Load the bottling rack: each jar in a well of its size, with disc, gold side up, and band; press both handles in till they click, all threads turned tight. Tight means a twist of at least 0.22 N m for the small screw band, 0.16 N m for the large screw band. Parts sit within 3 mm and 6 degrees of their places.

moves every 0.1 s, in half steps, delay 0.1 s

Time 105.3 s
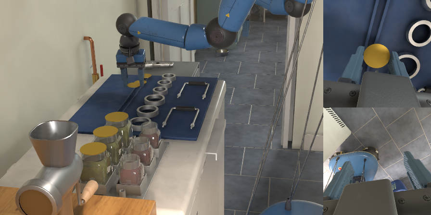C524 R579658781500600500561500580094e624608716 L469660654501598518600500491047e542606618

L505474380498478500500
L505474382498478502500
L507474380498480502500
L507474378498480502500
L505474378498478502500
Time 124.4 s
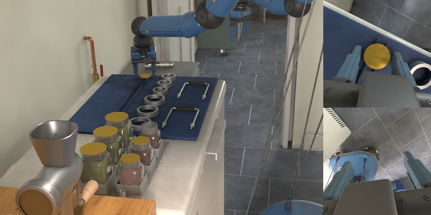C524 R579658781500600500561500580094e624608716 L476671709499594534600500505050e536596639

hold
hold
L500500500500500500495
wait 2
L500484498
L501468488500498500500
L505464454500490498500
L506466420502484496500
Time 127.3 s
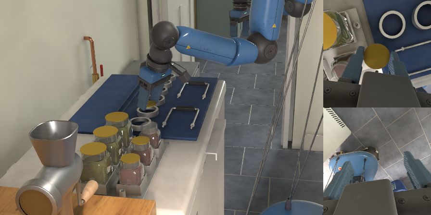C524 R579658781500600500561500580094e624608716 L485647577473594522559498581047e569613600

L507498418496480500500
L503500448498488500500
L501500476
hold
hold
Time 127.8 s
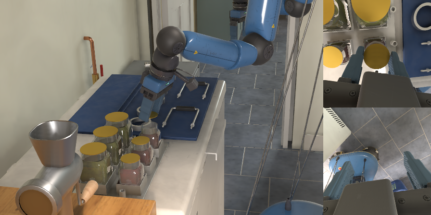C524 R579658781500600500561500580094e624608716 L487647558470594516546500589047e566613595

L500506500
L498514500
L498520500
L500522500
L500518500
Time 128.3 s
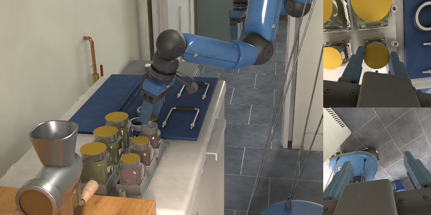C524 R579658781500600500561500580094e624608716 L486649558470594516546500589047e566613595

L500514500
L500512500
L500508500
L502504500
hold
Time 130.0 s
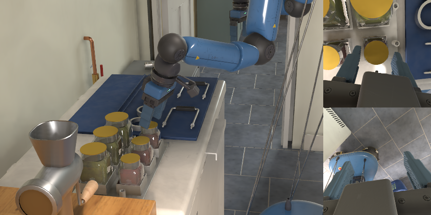C524 R579658781500600500561500580094e624608716 L487650558470594515544500590058e567613596

L484492567499426478500
L480502579497418478500
L475516587501416480500
L473528587507414482500
L475536587511412483500
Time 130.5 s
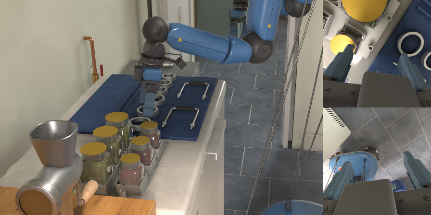C524 R579658781500600500561500580094e624608716 L483649577484599498477498597084e566613600

L475542587513412485500
L480536571509426486500
L487526547507446490500
L493514524504470496500
L498504508502490498500
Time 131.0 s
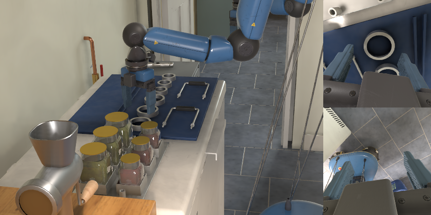C524 R578658781500600500561500580094e624608716 L477659597499600499418500557084e557611603

hold
hold
hold
L500500500
L500504500
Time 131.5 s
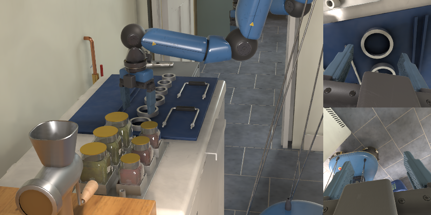C524 R579658781500600500561500580094e624608716 L477660598500600500415500553084e556611603

L500514500
L502526498
L502538498
L500542500
L500536500
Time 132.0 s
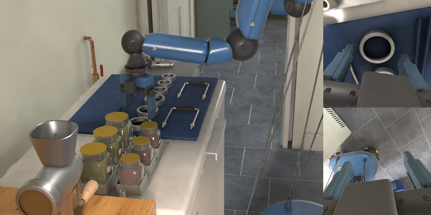C524 R579658781500600500561500580094e624608716 L477665598500600500415500553084e556611603

L500526500
L500518500
L500510500500500502475
hold
L502502500
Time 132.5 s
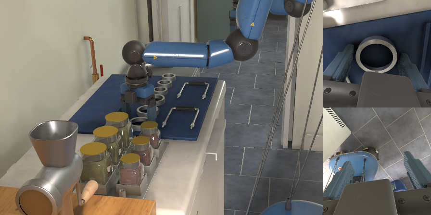C524 R578658781500600500561500580094e624608716 L477672598500600500415500553084e557611603

hold
hold
hold
hold
L500482500500500498490
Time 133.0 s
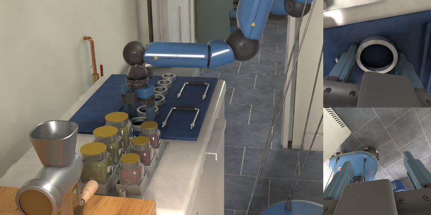C524 R579658781500600500561500580094e624608716 L477673598499600500415500553071e557611603

L500462496500494500500
L497442478498470502500
L494426458496444504500
L489416439494424506500
L486416423492412506500
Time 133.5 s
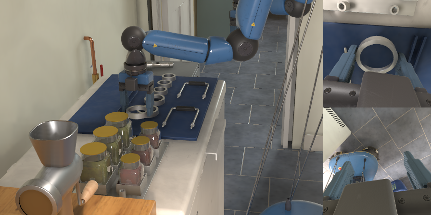C524 R579658781500600500561500580094e624608716 L476658592498600497403498525071e556611602

L481428409494408506500
L476444398496406506500
L470466390500406504500
L467484382502410502500
L463494380504410502500
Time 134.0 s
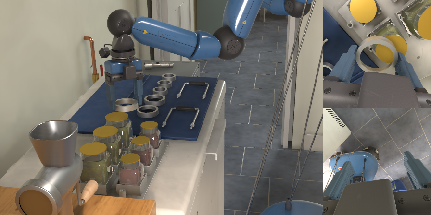C524 R579658781500600500561500580094e624608716 L469643564499600492420494440071e545607594

L463496380504412502500
L463498380504412504500
L463500382504412504500
L464502386504414504500
L466504396504418504500
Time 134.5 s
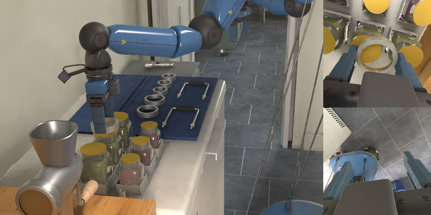C524 R578658781500600500561500580094e624608716 L459642531502600498494498400071e528593575

L474508424502438504500
L484508455500460504500
L493506482498480502500
hold
L500498502500500500500
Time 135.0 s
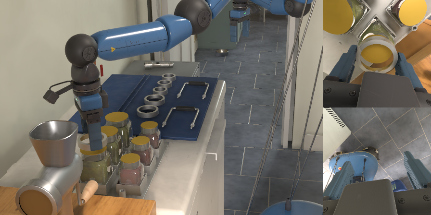C524 R578658781500600500561500580094e624608716 L454644516500600500536500407071e519579562

hold
hold
L498512500
L498522500
L500524502
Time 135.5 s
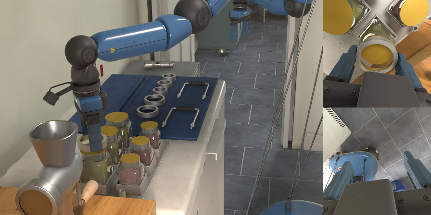C524 R579658781500600500561500580094e624608716 L454646516501600500536500407071e519578562

L500522502500506502500
L500514500500530502500
L500506500500558500500
L502504500500582500500
L502504500500598500500
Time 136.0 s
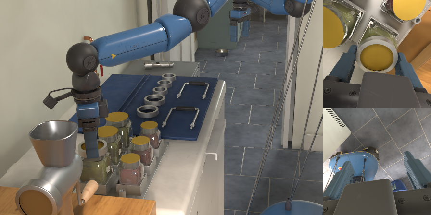C524 R579658781500600500561500580094e624608716 L454649516500600500505500400071e518577562

L500504500500604500500
L500504500500604500500
L500504500500604500500
L500504500500606500500
L500504500500606500500
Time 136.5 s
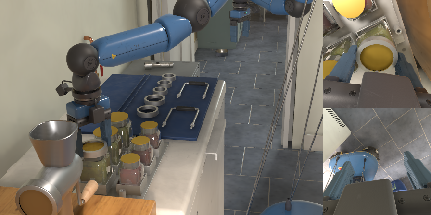C524 R579658781500600500561500580094e624608716 L454650516500600500419500442071e518577562

L500504500500604500500
L500504500498604500500
L500504500500606500500
L500504500500606500500
L502504500500606500500
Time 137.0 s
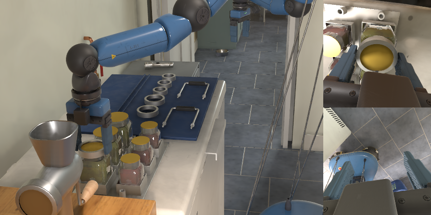C524 R579658781500600500561500580094e624608716 L454650516500600500408500539071e518577561

L502504500500606500500
L500504500500604500500
L500504500500604500500
L500504500500606500500
L500504500500606500500
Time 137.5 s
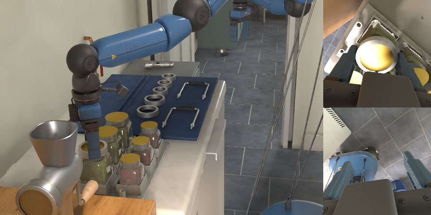C524 R579658781500600500561500580094e624608716 L454650516500600500484500599071e518577562

L500504500500604500500
L502504498500604500500
L502504498500606500500
L500504500500606500500
L500504500500604500500
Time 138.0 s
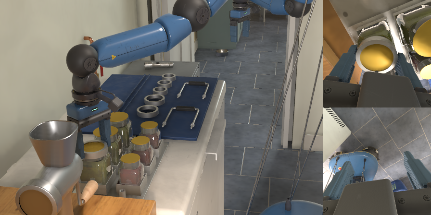C524 R579658781500600500561500580094e624608716 L454650516500600500576500565071e518577561

L500504500500604500500
L500504500500606500500
L500504500500606500500
L500504498500602500500
L500504498500586500500
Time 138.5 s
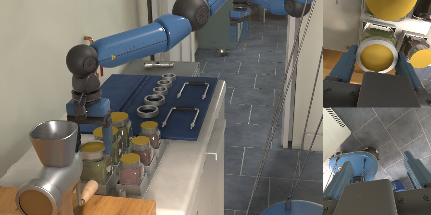C524 R579658781500600500561500580094e624608716 L454650516500600500595500470071e518577561

L500504500500564500500
L500504500500536500500
L500504500500512500500
hold
hold
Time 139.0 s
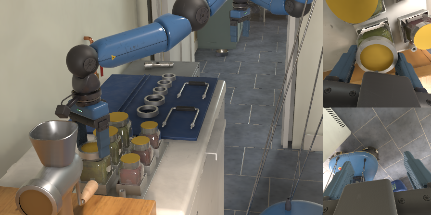C524 R579658781500600500561500580094e624608716 L454651516500600500576500434071e518577561

L500504500500500500510
hold
hold
hold
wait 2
L500498500500486500500
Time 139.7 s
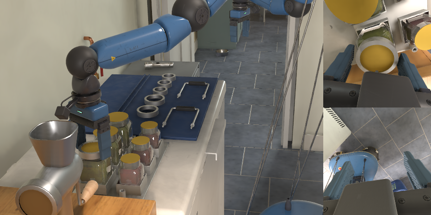C524 R578658781500600500561500580094e624608716 L454651516500600500575500434081e518577561

L502498500500464500500
L500498500500440500500
L500500500500418500500
L500498500500406500500
L500500500500404500500
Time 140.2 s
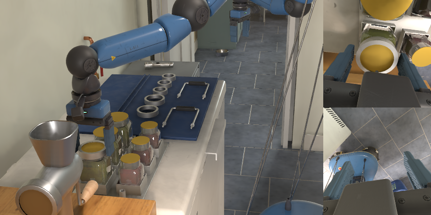C524 R579658781500600500561500580094e624608716 L454651516500600500598500482081e518577561

L500500500500404500500
L500498500500402500500
L502498500500402500500
L502498500500402500500
L500498500500402500500
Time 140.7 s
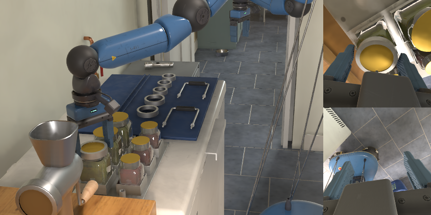C524 R579658781500600500561500580094e624608716 L454651516500600500572500569081e518577561

L500500500500402500500
L500500500500404500500
L500498500500404500500
L500498500500402500500
L500500500500402500500
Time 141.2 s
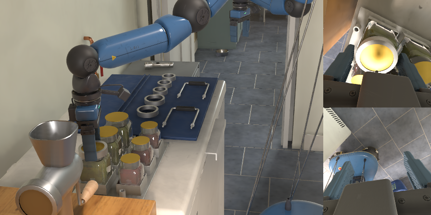C524 R578658781500600500561500580094e624608716 L454651516500600500486500599081e518577562

L500500500500402500500
L500498500500402500500
L500498500500414500500
L500498500500430500500
L502500500500456500478
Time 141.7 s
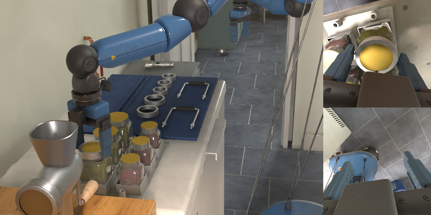C524 R578658781500600500561500580094e624608716 L454651516500600500414500552081e518577562

L502500500500482500500
hold
hold
hold
hold
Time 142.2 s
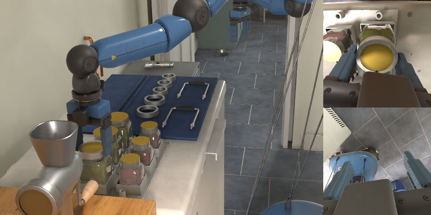C524 R579658781500600500561500580094e624608716 L454651516500600500408500539072e518577562

L500500498500514500500
L500500498500540500500
L500500500500566500500
L500500500500588500500
L500500500502600500500
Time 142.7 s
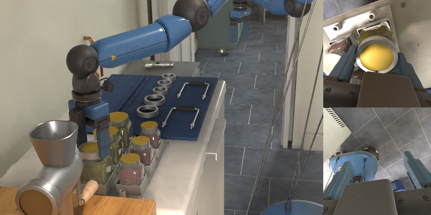C524 R579658781500600500561500580094e624608716 L454651516500600500429500571071e518577562

L500500500502604500500
L500500500500606500500
L500500500500606500500
L500500500500606500500
L500500500500606500500
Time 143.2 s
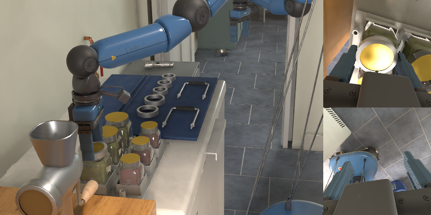C524 R579658781500600500561500580094e624608716 L454651516500600500523500597071e518577561

L500500500500598500500
L500500500500586500500
L502500500500572500500
L502500500500562500500
L502498500500556498500
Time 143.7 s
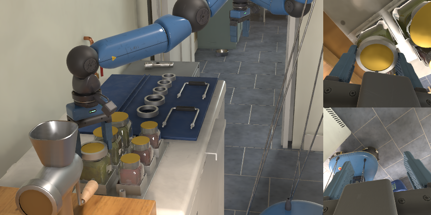C524 R578658781500600500561500580094e624608716 L454651516500600500587500550071e518577562

L502500500500554498500
L502500502500556500500
L502500502500558500500
L502500502500556500500
L502500500502548500500
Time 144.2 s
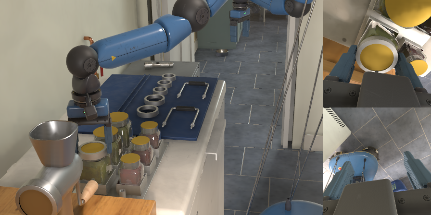C524 R578658781500600500561500580094e624608716 L454651516500600500600500502072e518577562

L502500500500538500500
L502500500500524500500
L502500502500514500500
L502500500500512500500
hold
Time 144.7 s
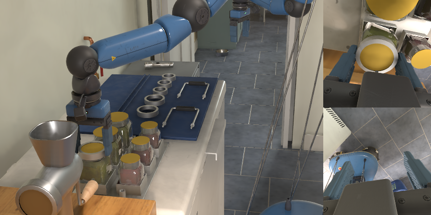C524 R578658781500600500561500580094e624608716 L454651516500600500598500479072e518577561

hold
L502498502500504498517
hold
hold
hold
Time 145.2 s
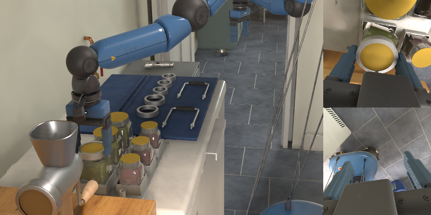C524 R578658781500600500561500580094e624608716 L454651516500600500597500477071e518577561

L502498502
hold
L500502500
L500510500
L500518500
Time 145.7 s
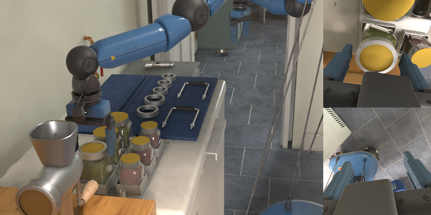C524 R579658781500600500561500580094e624608716 L454651516501600500597499476088e518577561

L500520498
L500520500
L500514500
L500508500
hold
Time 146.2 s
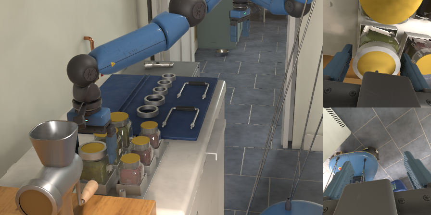C524 R578658781500600500561500580094e624608716 L454656516501600500597499476088e516573560

hold
L500500500500500500475
hold
hold
hold
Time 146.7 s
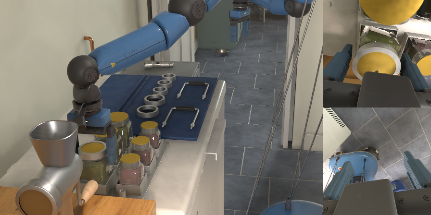C524 R579658781500600500561500580094e624608716 L454657516501600500597499476082e515573560

hold
hold
L502498500500498500500
L502498500500492500500
L502498500500484500500
L502498500500476500500
